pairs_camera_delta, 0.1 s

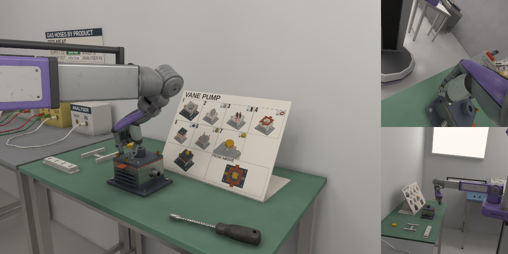R -170 78 819, 1 97 24, -99 -3 14, 0, tips 15 40 122, 16 61 122, 7 33 70, -8 29 64, -17 31 56. Base. Camera 1235, -1 -97 -25

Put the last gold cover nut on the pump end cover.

position x=+13 y=-10 z=+45 rotation rx=-0.1 ry=-8.7 rz=-2.2 thumb thumb_x=+1 thumb_y=+9 thumb_z=-3 index index_x=+1 index_y=-9 index_z=-2 middle middle_x=+0 middle_y=+0 middle_z=-1 ring ring_x=+0 ring_y=+0 ring_z=-1 little little_x=+1 little_y=-1 little_z=+2 | base forward=+0 left=+0 turn_left=+0.0
